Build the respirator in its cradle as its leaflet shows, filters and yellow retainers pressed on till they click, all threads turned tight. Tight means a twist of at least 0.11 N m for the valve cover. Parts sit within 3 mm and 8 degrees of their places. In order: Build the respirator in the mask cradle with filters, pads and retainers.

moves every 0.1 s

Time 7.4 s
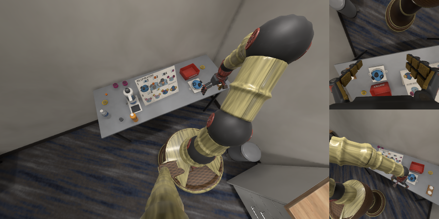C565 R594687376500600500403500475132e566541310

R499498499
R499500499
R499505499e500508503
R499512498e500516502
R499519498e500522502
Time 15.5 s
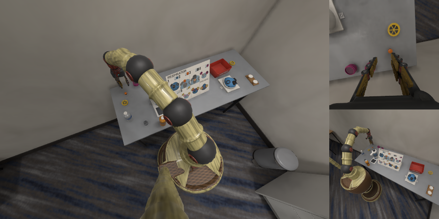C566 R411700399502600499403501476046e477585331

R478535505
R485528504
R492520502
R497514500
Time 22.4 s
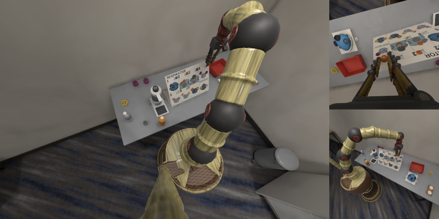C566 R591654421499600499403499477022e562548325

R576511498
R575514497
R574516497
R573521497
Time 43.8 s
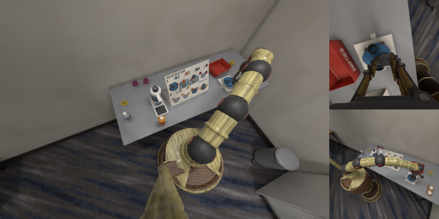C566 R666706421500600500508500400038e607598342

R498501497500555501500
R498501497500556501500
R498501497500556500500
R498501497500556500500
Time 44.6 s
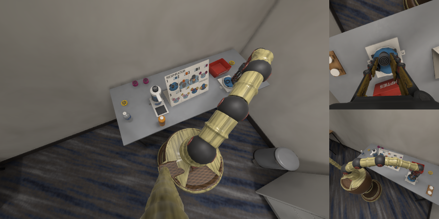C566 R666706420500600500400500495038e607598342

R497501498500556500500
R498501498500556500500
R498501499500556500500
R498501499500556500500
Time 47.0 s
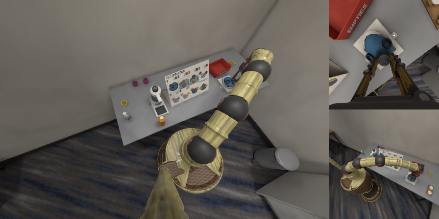C566 R666706420500600500595500470038e607598342

R499498499500500500510
hold
hold
hold
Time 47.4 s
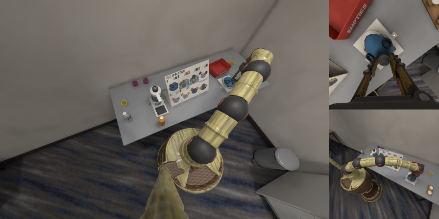C566 R666706420500600500595500470039e607598342

hold
hold
hold
R499498498500492500500
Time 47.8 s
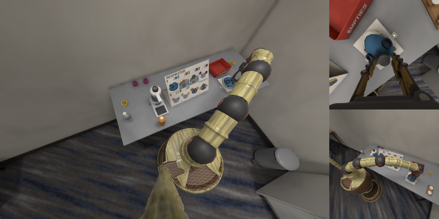C566 R666706420500600500596500471048e607598342

R499500499500481500500
R499500500501467500500
R498499499501455500500
R498497498500449500500
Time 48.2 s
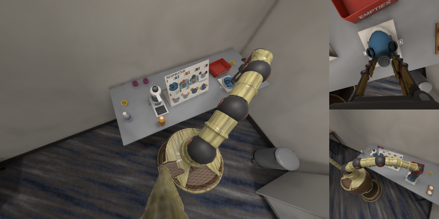C566 R666707421500600500597500523048e607598342

R498497498500447500500
R499497499500447500500
R499498498501448500500
R499498498501448500500
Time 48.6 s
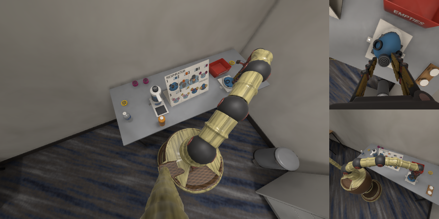C566 R665707421500600500554500584048e607598342

R499497498500448500500
R498497498500447499500
R498498498500447500500
R499498497500448500500
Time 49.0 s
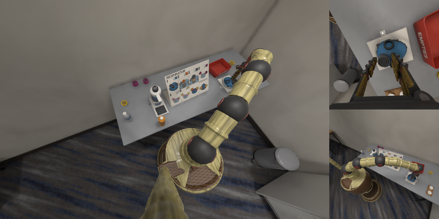C566 R665706420500600500481500598048e606598342

R500497498500448500500
R499497498500447500500
R499497498500447500500
R499498498501448500500
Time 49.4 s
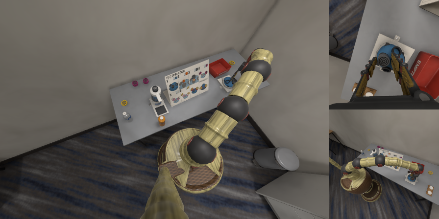C566 R665706420500600500418500558048e606598342

R500498498501448500500
R500498498500447500500
R500497498500447500500
R499497499500448500500
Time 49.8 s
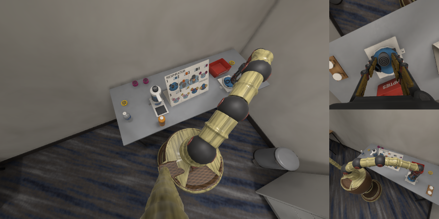C566 R666706420499600500401499485048e607598342

R499497499501449499500
R499498499501456499500
R499498498500467500500
R499498498500481500500
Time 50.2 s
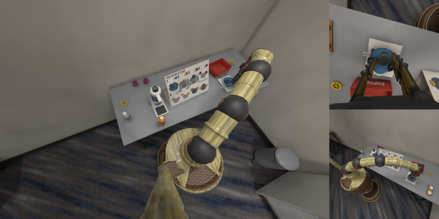C566 R666706420500600500425500434048e607598342

R500498498500492500500
hold
R499497499
R499497499500501500485
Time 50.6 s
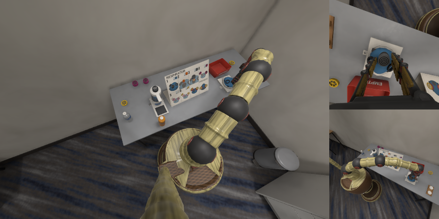C566 R666706420500600500427500431048e607598342

hold
hold
hold
hold
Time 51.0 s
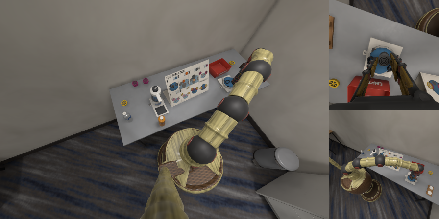C566 R666706420500600500427499432039e607598342

hold
hold
hold
R498498498501501500492
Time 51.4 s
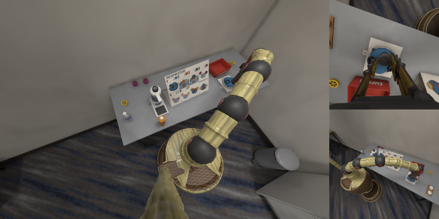C566 R666706420500600500427500432038e607598342

R499499499501509500500
R499500499500520500500
R499500499500534500500
R499501499500547500500
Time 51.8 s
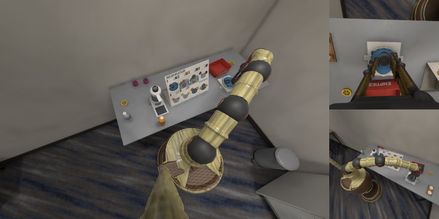C566 R666706420500600500407500462038e607598342

R499501499500554500500
R499501499500555500500
R499501499500555500500
R499501499500555500500
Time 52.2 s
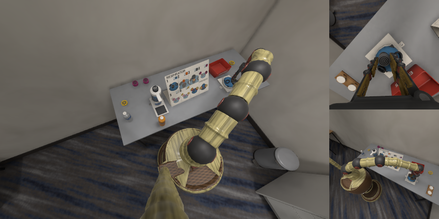C565 R666706421500600500408500539038e607598342

R499501500500555500500
R499501500500555500500
R498501500500556500500
R498501500500556500500
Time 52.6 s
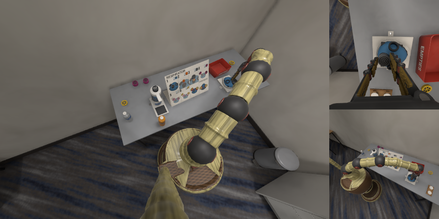C565 R666706421500600500464500593038e607598342

R498501500500555500500
R498501500500555500500
R498501500500555500500
R499501500500555500500
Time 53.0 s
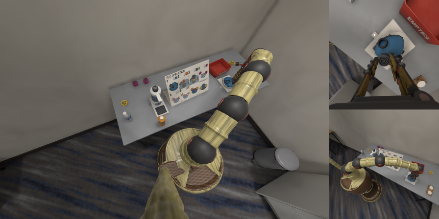C565 R666706421500600500541500591038e607598343

R499501500500555500500
R499501500500555500500
R499501500500550501500
R499501500500544501500
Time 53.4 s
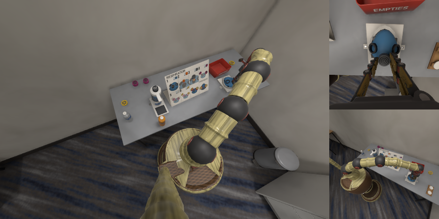C565 R666706421500600500592500539038e607599343

R498501499500535500500
R498501499500527500500
R499501499500519500500
R499501499500513500500
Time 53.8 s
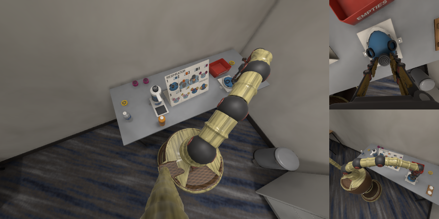C565 R666706421500600499600500506038e607599343

R499501499501507500500
hold
hold
R499498499500500500500
hold
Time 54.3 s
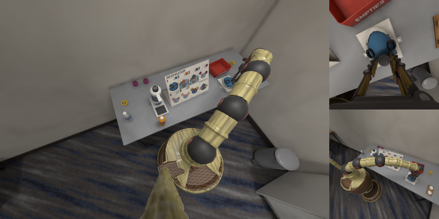C565 R666706421500600500600500503038e607599342

hold
hold
R499497498
hold
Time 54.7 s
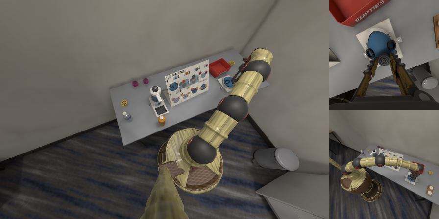C566 R666706421500600500600500503038e606598342

hold
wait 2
R499497498500500500511
hold
R499498499
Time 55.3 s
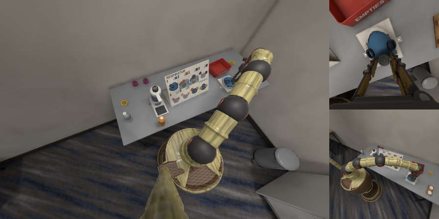C566 R666706420500600499600500502042e606598342

hold
hold
hold
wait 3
R499495499500501500531
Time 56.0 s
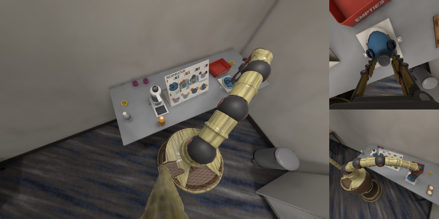C566 R666706421500600499600500502049e606598342

R498491499
R495483500501500500500
R489475500501498500500
R479466502500495500500
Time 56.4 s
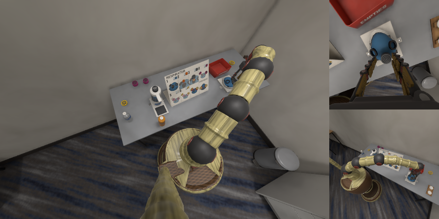C566 R663699421500600500600500504054e604594341

R468463503500493500500
R459460504500490500500
R453458505500487500500
R450457506499485501500
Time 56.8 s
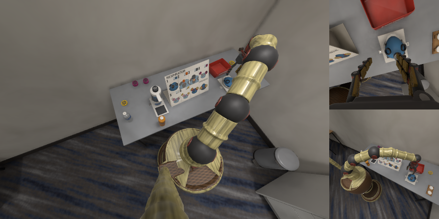C566 R646683424501600501598499520080e595578339

R449459506499483501500
R448462507500481501500
R446464507500480501500
R445467507499479501500
